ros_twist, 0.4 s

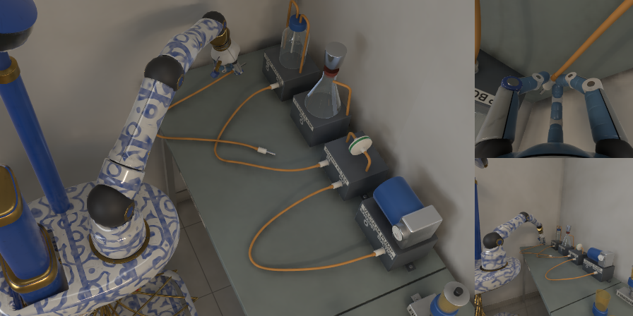R 582 444 62, 32 9 -94, -26 97 1, 8, tips 0 -16 146, 8 7 143, -3 9 143. Base. Camera 9 -751 1440, 26 51 -82, 91 -40 4

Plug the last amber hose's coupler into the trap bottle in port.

twist: {linear: {x: 0.000, y: 0.000, z: 0.000}, angular: {x: 0.00, y: 0.00, z: 0.00}}
gripper: {position: 0.005}
thumb: {thumb_x: 0.000, thumb_y: 0.000, thumb_z: 0.000}
index: {index_x: 0.000, index_y: 0.000, index_z: 0.000}
middle: {middle_x: 0.000, middle_y: 0.000, middle_z: 0.000}
cmd_vel: {linear: {x: -0.002, y: 0.028}, angular: {z: 0.000}}
